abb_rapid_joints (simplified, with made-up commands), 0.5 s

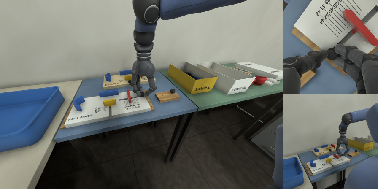R joints 137 30 -107 126 -72 36 138, 552 -68 44, 0 0 -100, 67 75 0, 13, tips 0 -18 176, 15 17 177, -15 18 177. Torso joints 304. Base. Camera 141 -14 335, 80 -9 -59, -11 -99 0
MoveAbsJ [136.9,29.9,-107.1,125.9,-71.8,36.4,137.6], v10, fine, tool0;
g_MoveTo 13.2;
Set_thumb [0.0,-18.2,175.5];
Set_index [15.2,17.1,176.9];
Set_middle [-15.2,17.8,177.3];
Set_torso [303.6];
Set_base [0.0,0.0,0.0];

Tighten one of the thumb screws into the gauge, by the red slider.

MoveAbsJ [138.6,29.3,-109.4,125.9,-69.5,36.9,155.8], v20, fine, tool0;
g_MoveTo 20.3;
Set_thumb [0.0,-21.4,175.7];
Set_index [15.2,20.3,176.9];
Set_middle [-15.2,21.2,177.3];
